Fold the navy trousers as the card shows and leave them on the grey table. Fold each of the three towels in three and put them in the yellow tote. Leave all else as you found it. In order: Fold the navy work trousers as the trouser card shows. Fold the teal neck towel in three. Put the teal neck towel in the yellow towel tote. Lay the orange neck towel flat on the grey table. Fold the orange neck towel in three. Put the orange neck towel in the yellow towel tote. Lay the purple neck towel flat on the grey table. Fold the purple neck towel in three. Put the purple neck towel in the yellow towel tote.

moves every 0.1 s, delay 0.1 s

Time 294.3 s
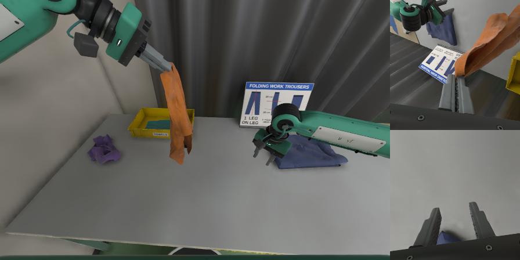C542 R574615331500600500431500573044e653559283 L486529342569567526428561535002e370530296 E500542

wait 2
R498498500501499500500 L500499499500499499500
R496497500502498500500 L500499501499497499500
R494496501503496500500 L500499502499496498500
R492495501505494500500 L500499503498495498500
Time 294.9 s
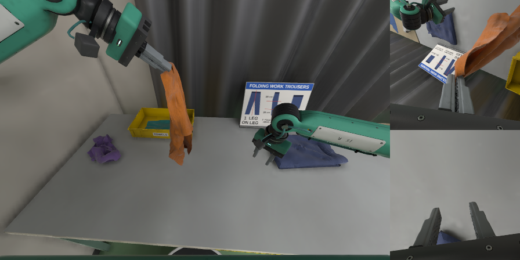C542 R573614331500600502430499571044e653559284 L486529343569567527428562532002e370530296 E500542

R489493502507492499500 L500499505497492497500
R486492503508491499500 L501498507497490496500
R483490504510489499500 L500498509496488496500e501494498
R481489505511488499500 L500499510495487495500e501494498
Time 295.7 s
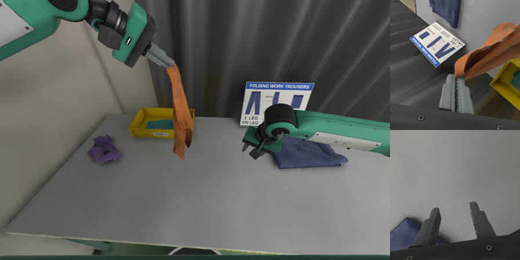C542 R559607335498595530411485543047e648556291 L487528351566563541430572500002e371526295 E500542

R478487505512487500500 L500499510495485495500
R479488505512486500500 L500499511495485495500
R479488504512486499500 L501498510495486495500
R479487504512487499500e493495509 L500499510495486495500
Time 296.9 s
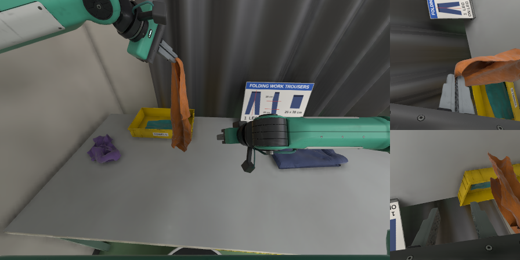C542 R531591343471569566405485474050e639554302 L487528366545563563466577446002e379516298 E500542

R479487502511487499500 L500499509495486495500
R479487502511487500500 L500499508495487496500
R481489502510488500500 L500499507496488496500
R484490501509490499500e497498503 L499499507496489496500e509493503
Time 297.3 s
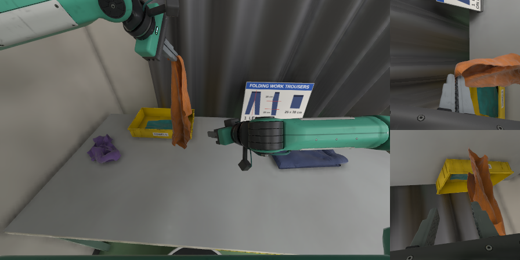C542 R521585344457557570412493452050e637554304 L487528371536566566485574435002e384513300 E500542

R487492501508492499500 L499500505497491497500
R489493500506494500500 L499499503498493498500
R492495500504496500500 L500499502498496498500
R495496500503497500500 L500499501499497499500
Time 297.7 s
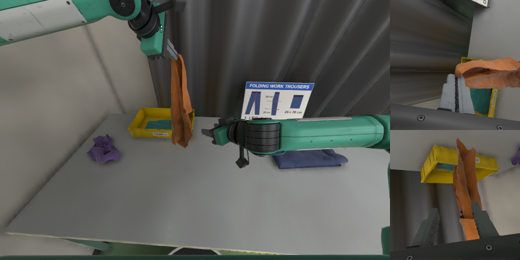C542 R517583345451551571417499444050e636554305 L487528373532567567495572431002e386511300 E500542

hold
hold
hold
L500498499500500499500
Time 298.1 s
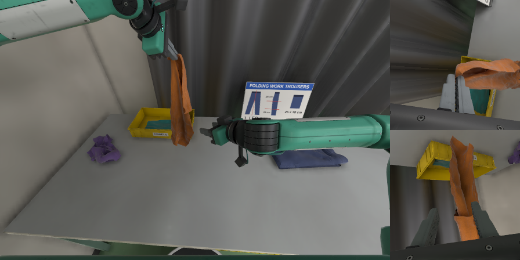C542 R516582345450550571418500443050e636554305 L487528373531567568496572430002e386510300 E500542

hold
hold
hold
L500499498
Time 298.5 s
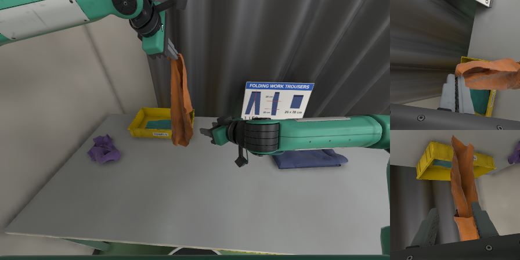C542 R516582345450550571418500443050e636554305 L487528373531567567497572430002e386510300 E500542

hold
hold
hold
hold
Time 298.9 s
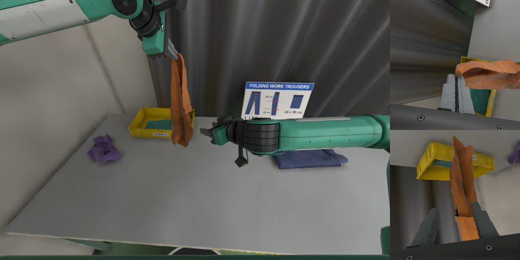C542 R516582345450550571418500443050e636554305 L487528373531567567497572430002e386510300 E500542

hold
hold
hold
hold
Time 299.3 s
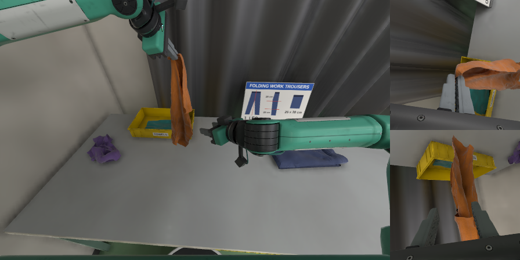C542 R516582345450550571418500443050e636554305 L487528373531567567497572430002e386510300 E500542

hold
hold
hold
hold
hold
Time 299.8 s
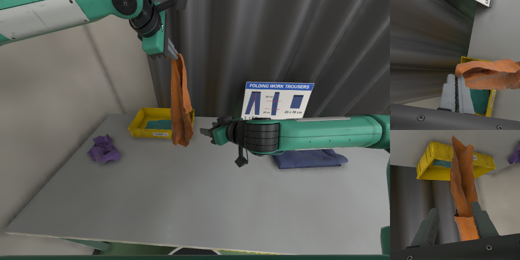C542 R516582345450550571418500443050e636554305 L487528373531567567497572430002e386510300 E500542

hold
hold
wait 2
R496498500500502500500
R493496502500506500500
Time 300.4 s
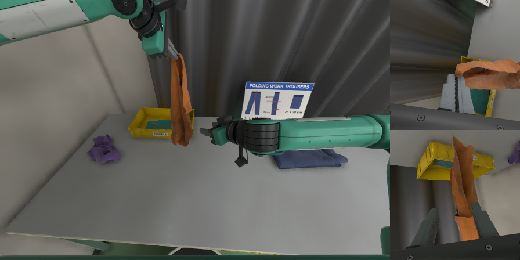C542 R515582345452550572417499444050e635554306 L487528373531567567497572430002e386510300 E500542

R488493505500511500500
R484491507500514500500
R482490508500516499500
R481489509500518499500
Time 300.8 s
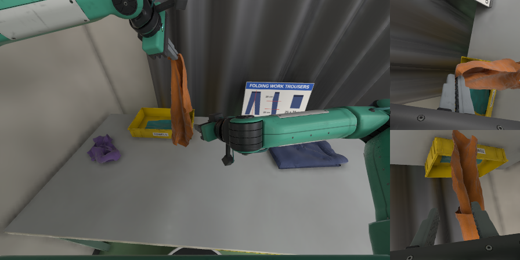C542 R510579349466551579408500460050e620551317 L487528373531567567497572430002e386510300 E500542

R481489508501519500500
R482489507501518500500
R482489507500518500500
R483489507500518500500e452480513
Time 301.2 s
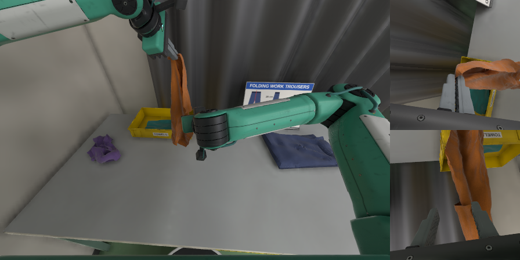C542 R502575352489551586401500487050e597546327 L487528373531567567497572430002e387510300 E500542

R483490506500517500500e454471507
R485490505501516499500e458470503
R489492503501512499500e468477500
R493494502500507500500e480485499
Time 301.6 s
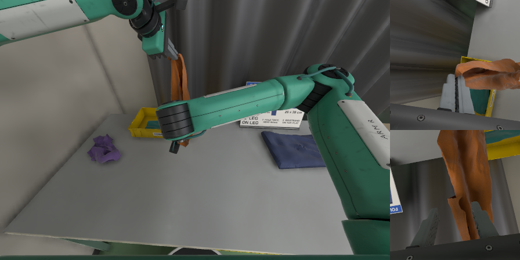C542 R495571355510550586401501511050e580534329 L487528373531567567497572430002e387510300 E500542

R498497500500503501500e491494499
hold
R501500499500500500500
hold
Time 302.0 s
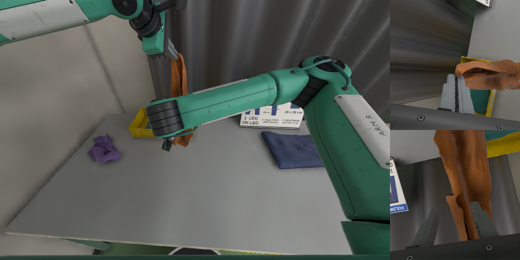C542 R494571356511550586401500513050e577532329 L487528373531567567497572430002e386510300 E500542

hold
hold
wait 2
R501500501e501497499
R502502504500500500497e502494498
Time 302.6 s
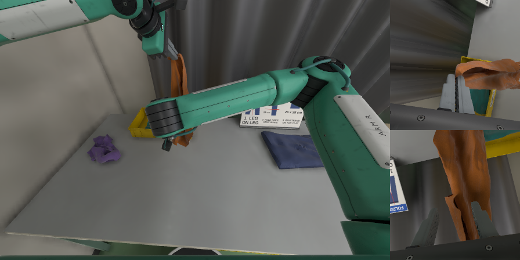C542 R494571356511550586401500513050e577532328 L487528373531567567497572430002e387510300 E500542

R502504507e502493498
R502506510e502495498
R502506511
R502506511
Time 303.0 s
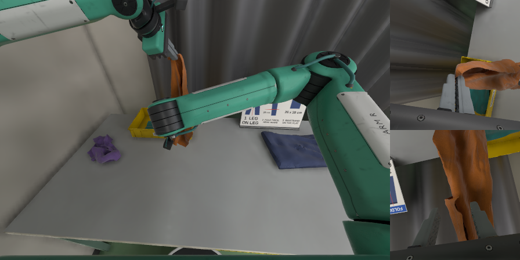C542 R495573360512550586401500513047e578529328 L487528373531567567497572430002e387510300 E500542

R502506511
R502506510500500500497
R502505508
R502503505
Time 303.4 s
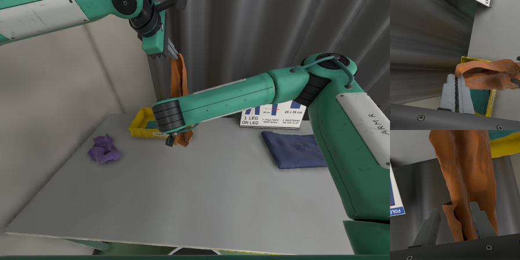C542 R495576365512550586401501513044e579531328 L487528373531567567497572430002e387510300 E500542

R501501502
hold
hold
R501499499500500500491
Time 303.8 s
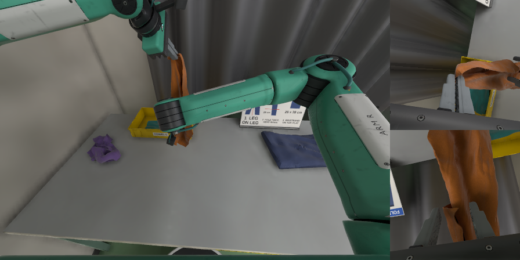C542 R495577366512550586401500513044e579532328 L487528373531567567497572430002e387510300 E500542

hold
hold
hold
R501499498500500500492
hold
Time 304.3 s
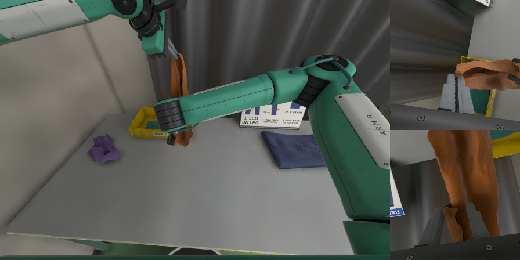C542 R495577366512550586401501513027e579532328 L487528373531567567497572430002e387510300 E500542

R501499499501500500491
hold
hold
R501499499500500501492
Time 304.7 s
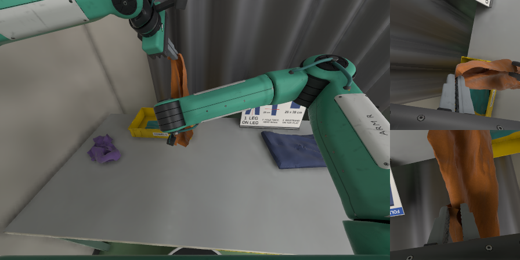C542 R495577366512550586401501513018e579532328 L487528373531567567497572430002e387510300 E500542

hold
R501499498500500500497
hold
R500499499500500500506
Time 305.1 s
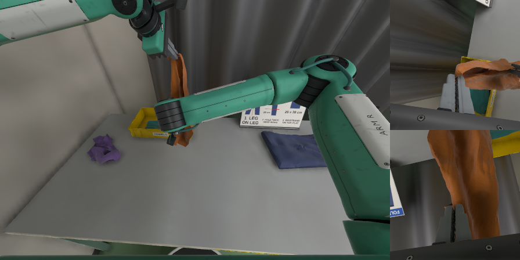C542 R495577366512550586401500513004e579532328 L487528373531567567497572430002e387510300 E500542

hold
hold
hold
hold
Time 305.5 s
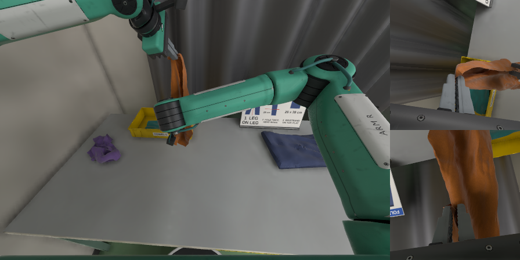C542 R495577366511550586401500513009e579532328 L487528373531567567497572430002e387510300 E500542

hold
hold
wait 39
R501499499500500500495
R501499499500500500495
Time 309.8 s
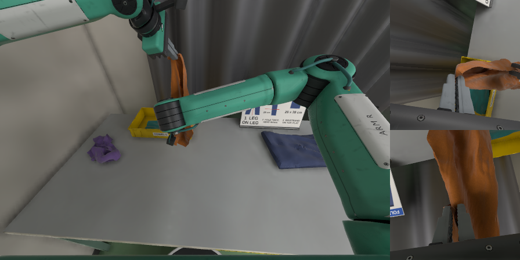C542 R495577366512550586401500513002e579532328 L487528373531567567497572430002e387510300 E500542

hold
hold
hold
hold
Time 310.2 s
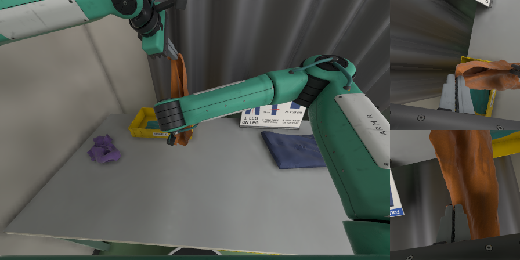C542 R495577366512550586401500513002e579532328 L487528373531567567497572430002e387510300 E500542

hold
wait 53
R502499498
hold
hold
